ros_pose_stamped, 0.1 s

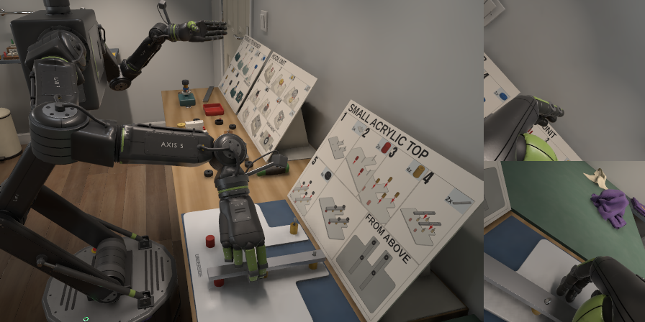R 398 -658 43, 6 -3 -100, -3 -100 3, 34, tips 15 22 124, 23 71 125, 6 71 125, -10 40 66, -21 39 60. L 473 184 367, 44 -90 7, -90 -44 -4, 96, tips 15 12 123, 21 -106 124, 4 -106 125, -13 -107 122, -28 -104 102. Base. Camera 253 -1153 544, 21 86 -47, 97 -24 0
right_pose: {position: {x: 0.3982, y: -0.6580, z: 0.0431}, orientation: {x: 0.999, y: -0.015, z: 0.032, w: 0.013}}
right_gripper: {position: 0.0335}
right_thumb: {thumb_x: 0.0146, thumb_y: 0.0224, thumb_z: 0.1239}
right_index: {index_x: 0.0232, index_y: 0.0709, index_z: 0.1250}
right_middle: {middle_x: 0.0058, middle_y: 0.0708, middle_z: 0.1249}
right_ring: {ring_x: -0.0095, ring_y: 0.0401, ring_z: 0.0660}
right_little: {little_x: -0.0213, little_y: 0.0393, little_z: 0.0598}
left_pose: {position: {x: 0.4725, y: 0.1840, z: 0.3669}, orientation: {x: 0.571, y: -0.375, z: 0.628, w: 0.373}}
left_gripper: {position: 0.0960}
left_thumb: {thumb_x: 0.0150, thumb_y: 0.0120, thumb_z: 0.1231}
left_index: {index_x: 0.0211, index_y: -0.1057, index_z: 0.1242}
left_middle: {middle_x: 0.0040, middle_y: -0.1062, middle_z: 0.1253}
left_ring: {ring_x: -0.0126, ring_y: -0.1069, ring_z: 0.1215}
left_little: {little_x: -0.0282, little_y: -0.1044, little_z: 0.1022}
base: {forward: 0.0000, left: 0.0000, turn_left: 0.000}

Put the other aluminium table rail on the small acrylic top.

right_pose: {position: {x: 0.3973, y: -0.6585, z: 0.0427}, orientation: {x: 0.999, y: -0.015, z: 0.032, w: 0.014}}
right_gripper: {position: 0.0330}
right_thumb: {thumb_x: 0.0147, thumb_y: 0.0218, thumb_z: 0.1240}
right_middle: {middle_x: 0.0058, middle_y: 0.0709, middle_z: 0.1248}
right_ring: {ring_x: -0.0095, ring_y: 0.0402, ring_z: 0.0658}
right_little: {little_x: -0.0210, little_y: 0.0393, little_z: 0.0595}
left_pose: {position: {x: 0.4725, y: 0.1840, z: 0.3672}, orientation: {x: 0.571, y: -0.375, z: 0.628, w: 0.372}}
